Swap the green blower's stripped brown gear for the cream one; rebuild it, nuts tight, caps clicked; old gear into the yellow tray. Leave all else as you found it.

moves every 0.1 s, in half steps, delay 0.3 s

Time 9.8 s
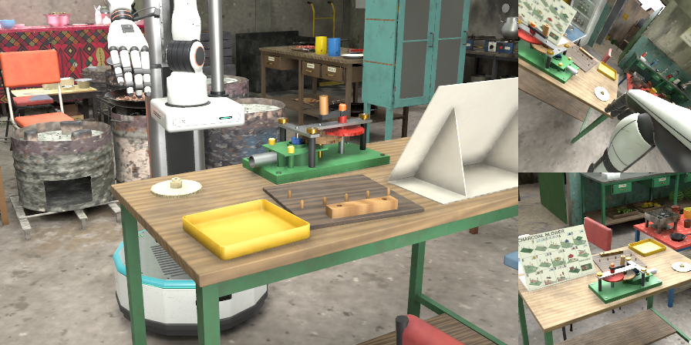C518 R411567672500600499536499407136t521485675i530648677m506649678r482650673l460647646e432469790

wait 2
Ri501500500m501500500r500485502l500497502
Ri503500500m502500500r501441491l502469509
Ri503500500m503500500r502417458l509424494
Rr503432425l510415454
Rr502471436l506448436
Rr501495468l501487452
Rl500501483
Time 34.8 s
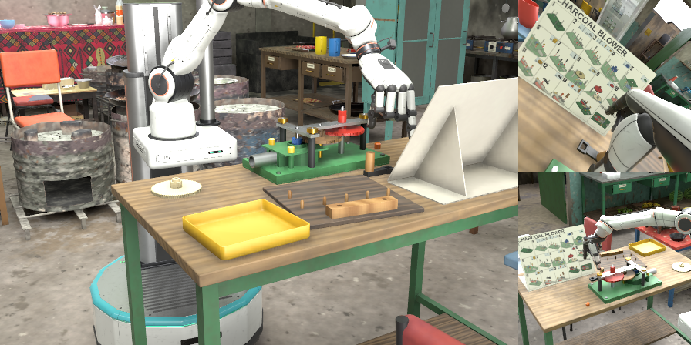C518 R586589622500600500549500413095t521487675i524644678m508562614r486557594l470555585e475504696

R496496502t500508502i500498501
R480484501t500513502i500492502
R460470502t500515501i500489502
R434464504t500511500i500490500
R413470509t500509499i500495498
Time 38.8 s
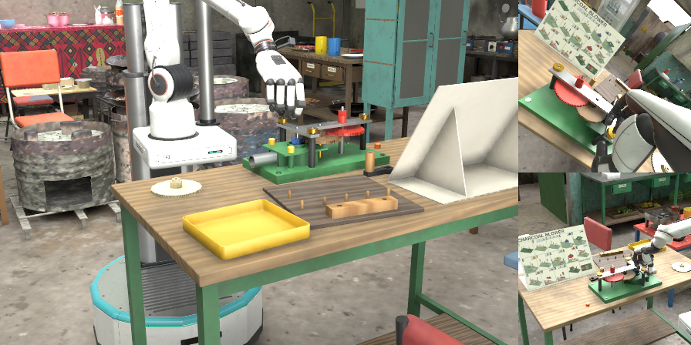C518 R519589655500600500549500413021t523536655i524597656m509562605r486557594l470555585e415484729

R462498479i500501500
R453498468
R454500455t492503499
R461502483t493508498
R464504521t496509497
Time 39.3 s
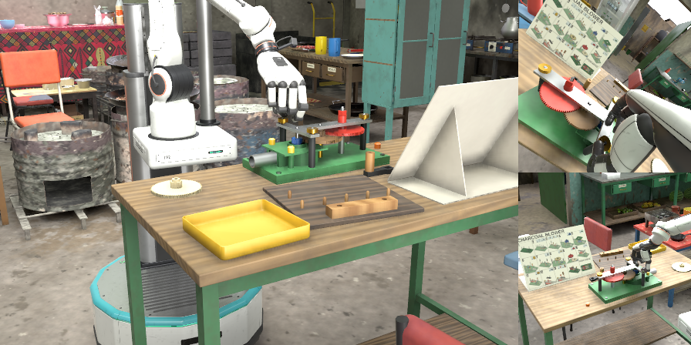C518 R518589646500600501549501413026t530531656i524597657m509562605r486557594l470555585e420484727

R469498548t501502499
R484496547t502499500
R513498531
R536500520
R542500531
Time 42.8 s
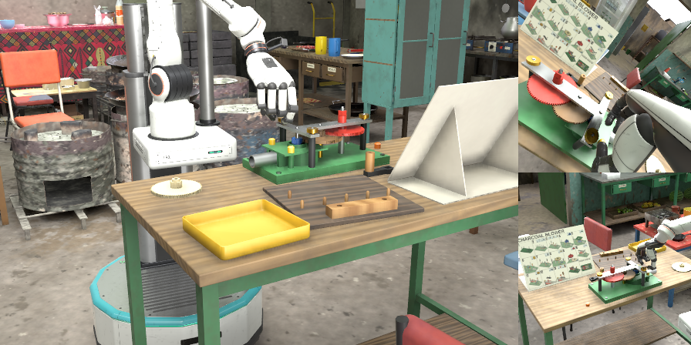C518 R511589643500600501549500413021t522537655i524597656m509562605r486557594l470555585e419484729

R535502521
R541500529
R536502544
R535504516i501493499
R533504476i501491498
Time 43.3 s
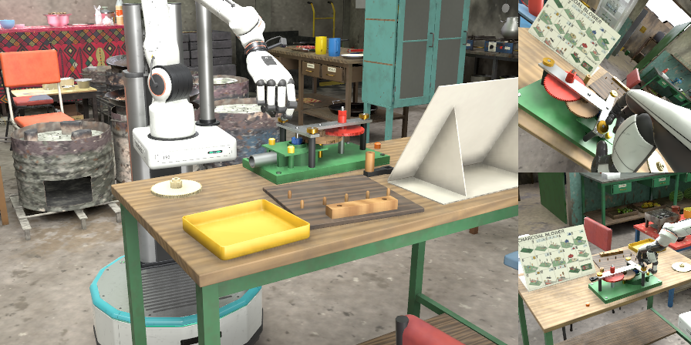C518 R513589652501600500549499413023t524536654i523601657m509562605r486557594l470555585e413485732

R525500452i500498499
R511498453
R483498468i500501500
R462498479
R453500468
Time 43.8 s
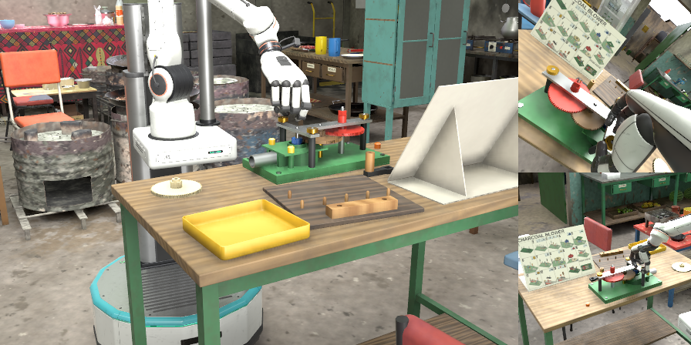C518 R522589649500600501549501413021t524536654i524596656m509562605r486557594l470555585e420484727

R457502455t492504499
R462502482t492508498
R464502518t496509498
R474498528t501502500
R491498513t502499500
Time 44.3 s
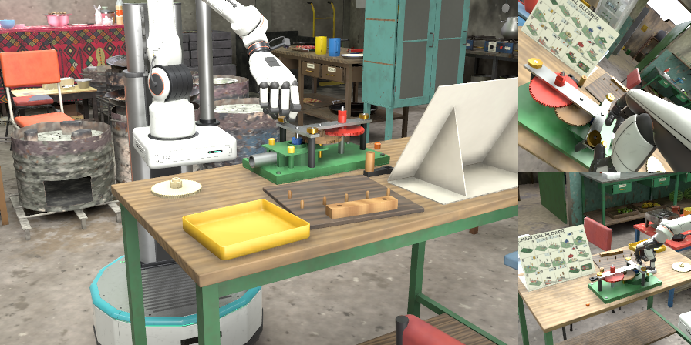C518 R513589641500600500549500413024t523533655i524597656m509562605r486557594l470555585e420484728

hold
Rt501499500
hold
hold
hold
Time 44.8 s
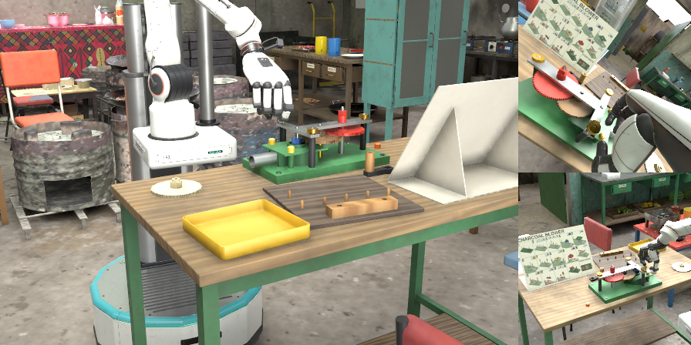C518 R509589645500600500549500413021t523537654i524597656m509562605r486557594l470555585e415485732

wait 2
R494498521
R493496537
R511496532
R536500520
R542500531
R536502544
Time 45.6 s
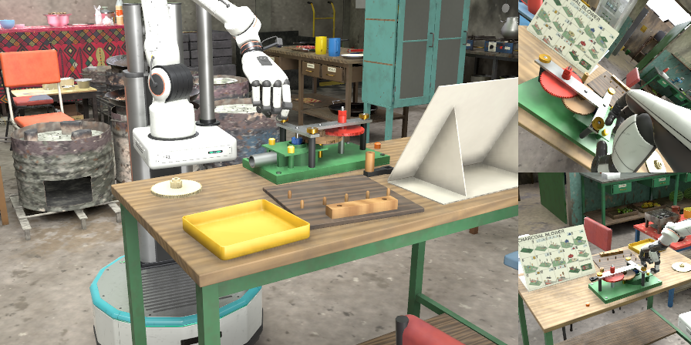C518 R509589650500600500549499413021t524537654i524597656m509562605r486557594l470555585e412485734

R532504516i501493499
R533504473i501492498
R526500451i500498499
R512500451i500501500
R484498467
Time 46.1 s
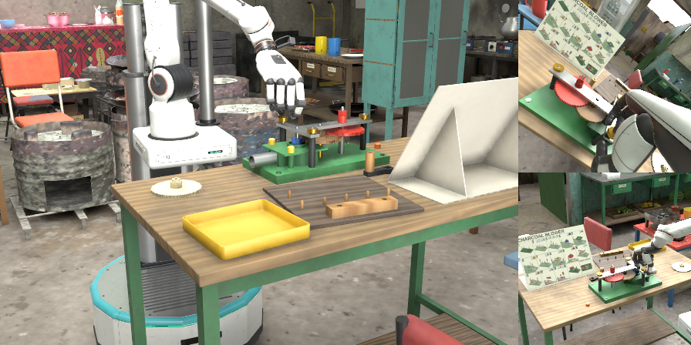C518 R519589655500600500549500413021t524536654i524597656m509562605r486557594l470555585e415484729

R461498480
R453498468t497501500
R457500455t495505499
R464502483
R464504524t499507498
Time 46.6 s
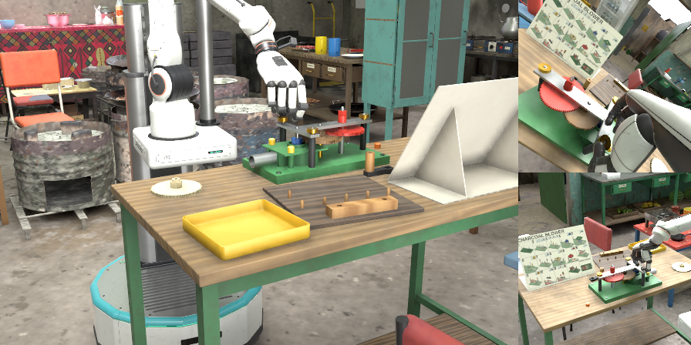C518 R517589646500600501549501413026t527531655i524597656m509562605r486557594l470555585e420484727

R469498548t501501500
R484496547
R513498533
R536500523t500499500
R541500529i500499500
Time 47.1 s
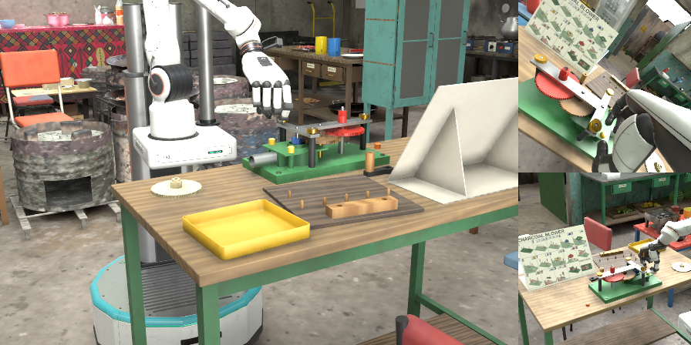C518 R508589648501600500549499413020t523538654i524597656m509562605r486557594l470555585e413485733

R534502542
R533504514i501493499
R529504475i501492498
R503504462i500499499
R475504471t500502500i500497500
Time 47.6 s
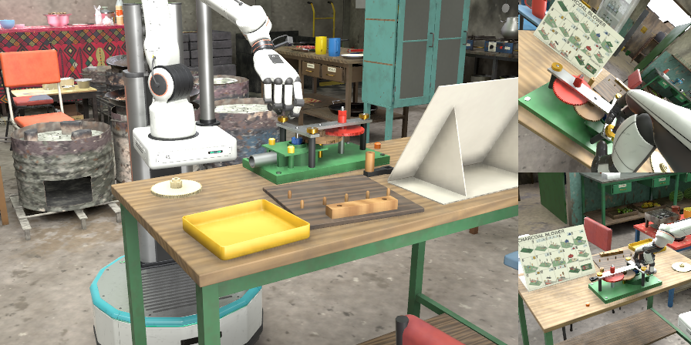C518 R517589656500600500549500413022t524536654i524599657m509562605r486557594l470555585e413485731

R470504483t500504500i500496500
R480502490t501504500
Rt501504500i501495500
Ri501495500
R499498499t500502500
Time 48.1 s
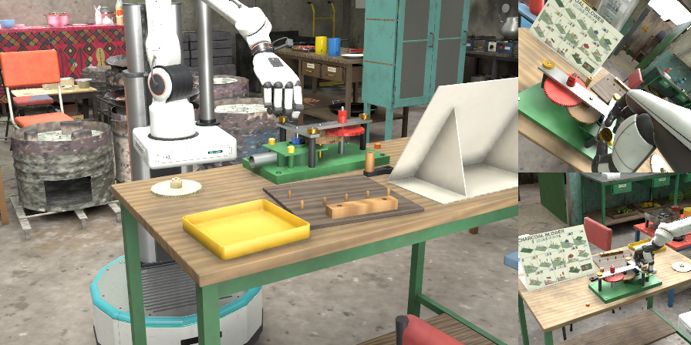C518 R516590649500600501549500413017t524539654i524593656m509562605r486557594l470555585e417484729

Rt500498500i499500500
Rt500501499i500498499m500500499r500500499l500501499
Rt500504498i500495498m500500496r500500496l501501496
Rt501508498i502492497m500500495
Ri501493497m500500495r500500496l501501496
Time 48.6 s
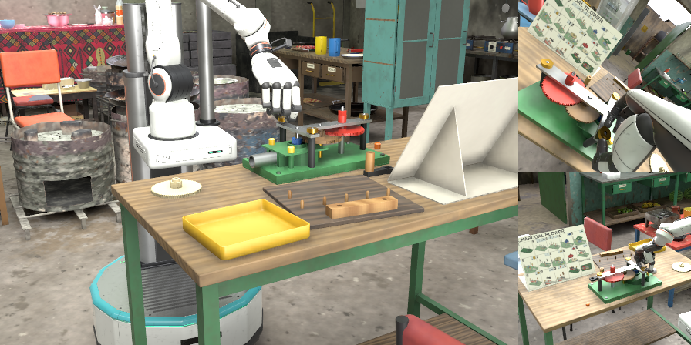C518 R515590649500600500549500413014t524541655i525590657m509562605r486557594l470555585e417484729

Ri501493497m500500495r500500496l501501496
Rt500507498m500500496r500500496
Rm500500496r500501496l500501497
Rm500500496r500501496l500501497
Rm500500496r500501496l500501497
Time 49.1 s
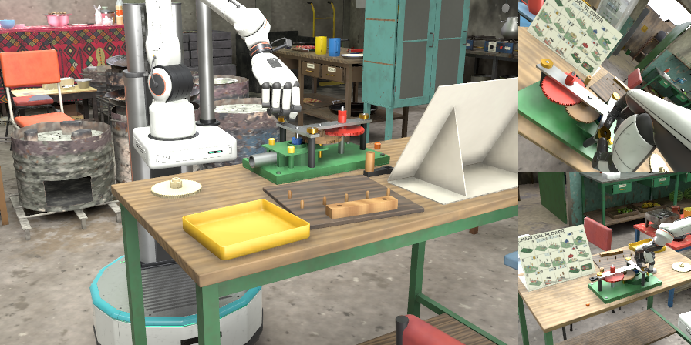C518 R515590649500600500549500413010t525543654i525587656m509562597r486557588l470557579e417484729

R497496500m500501496r500501496l500501497
R499482501
R501464499m500502498r499502498l500501498
R514450494
R531448487
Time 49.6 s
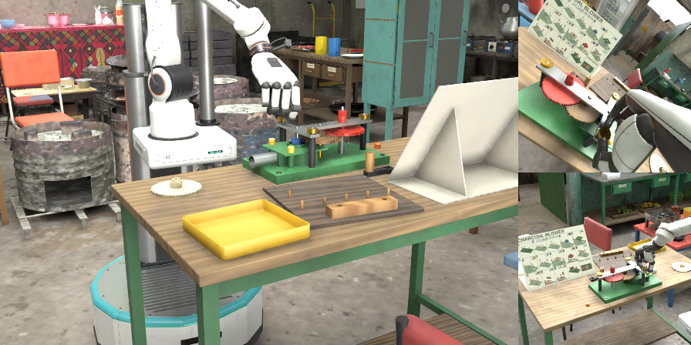C518 R515590649500600500549500413010t524543654i525587656m509562591r486559581l469559574e417484729

R557454479i501493498m500500499r500501499
R580464475
R591476475
R597484478
R598492482
